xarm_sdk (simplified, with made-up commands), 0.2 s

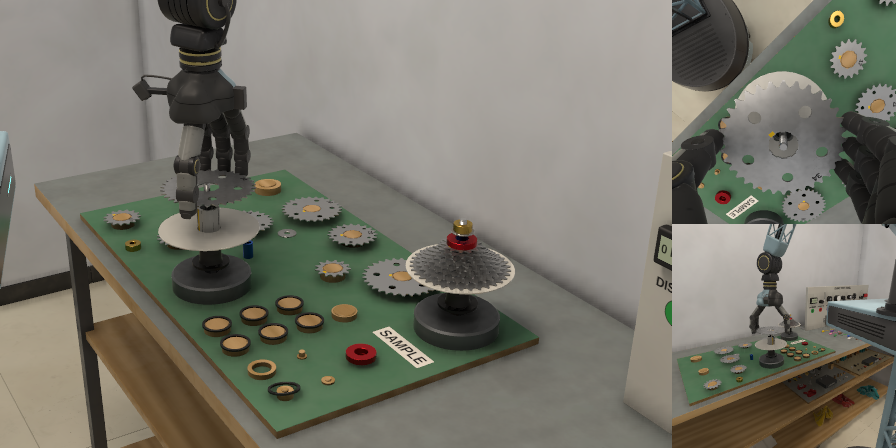R 432 365 191, 0 2 -100, 45 89 2, 133, tips 0 -79 176, 30 70 179, 0 77 179, -30 72 178. Camera 300 -976 740, 22 88 -42, 97 -24 1
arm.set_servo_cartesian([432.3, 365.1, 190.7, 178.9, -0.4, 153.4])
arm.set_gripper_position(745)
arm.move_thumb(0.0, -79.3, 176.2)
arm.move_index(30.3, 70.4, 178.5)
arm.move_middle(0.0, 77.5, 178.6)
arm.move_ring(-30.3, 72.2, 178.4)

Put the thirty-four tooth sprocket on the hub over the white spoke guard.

arm.set_servo_cartesian([432.5, 364.7, 170.6, 179.1, -0.3, 153.1])
arm.set_gripper_position(663)
arm.move_thumb(0.0, -73.8, 177.3)
arm.move_index(30.3, 66.6, 179.2)
arm.move_middle(0.0, 76.7, 179.4)
arm.move_ring(-30.3, 68.3, 179.1)
